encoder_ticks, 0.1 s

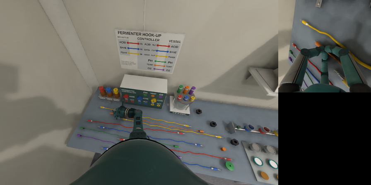R joints -1 21 42 93 -67 64, 523 200 16, 24 63 -74, -26 -69 -67, 3, tips 0 -9 152, 8 5 152, -9 5 151. Torso joints 812. Base. Camera 104 -2 850, 61 -1 -79, -1 -100 0
2038,2285,2524,3106,1281,2772,3,0,-9,152,8,5,152,-9,5,151,812,0,0,2048

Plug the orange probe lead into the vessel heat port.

2036,2290,2510,3108,1283,2764,0,0,-7,152,6,3,153,-8,4,152,812,0,0,2048
